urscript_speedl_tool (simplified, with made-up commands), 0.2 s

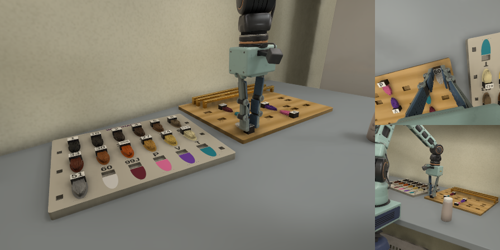R 151 232 548, 2 100 -3, -85 0 -52, 23. Base. Camera 275, -1 40 92, 100 4 0

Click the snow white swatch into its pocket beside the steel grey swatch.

speedl(in_tool([0.002, 0.010, -0.080, 0.00, 0.00, -0.09]), a=5)
rq_move(255)
set_base([0.000, 0.000, 0.00])
